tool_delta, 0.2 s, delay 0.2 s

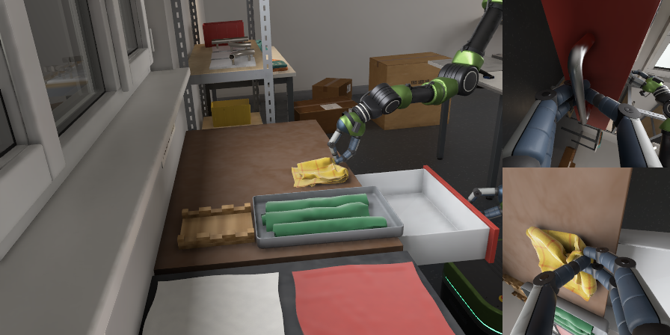R 236 539 1294, -39 91 -13, 91 41 13, 0, tips 0 -2 141, 12 5 147, -12 -3 144. L 576 647 1127, -90 33 30, -31 -94 11, 0, tips 0 2 141, 12 -3 145, -12 -8 146. Base. Camera 1370, -3 39 92, 100 7 0

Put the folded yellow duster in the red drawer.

R500500500500500500501t500520487i500478487m500482489 L500500500500500500532t500522504i500479502m500479500 B500500500
